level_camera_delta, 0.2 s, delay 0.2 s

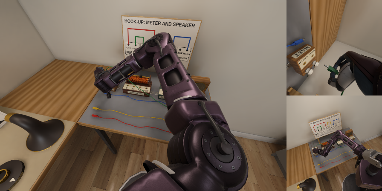R -211 407 522, 26 43 86, -96 0 29, 2, tips 15 28 90, 16 48 91, 5 38 52, -9 36 47, -18 35 42. Base. Head -46 49. Camera 558, 0 75 66, 100 0 0

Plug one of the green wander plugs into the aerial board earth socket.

R504507532519481496498t501514493i502488493m500500500r500500500l500500500 B500500500
